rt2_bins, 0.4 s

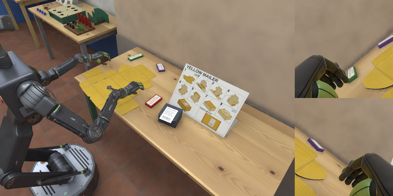R 636 -243 866, 61 0 -79, 79 2 61, 31, tips 15 24 124, 21 70 126, 4 70 125, -12 71 122, -28 73 109. L 689 174 883, 60 -16 -78, -75 21 -63, 30, tips 15 -25 124, 21 -70 126, 4 -69 125, -12 -71 122, -27 -73 110. Base. Camera -73 -1050 1808, 51 51 -69, 71 -71 0

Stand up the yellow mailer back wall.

0 126 128 120 128 128 128 172 128 128 128 128 128 128 128 128 128 128 128 128 128 128 128 128 130 120 128 128 128 174 128 128 128 128 128 128 128 128 128 128 128 128 128 128 128 128 128 128
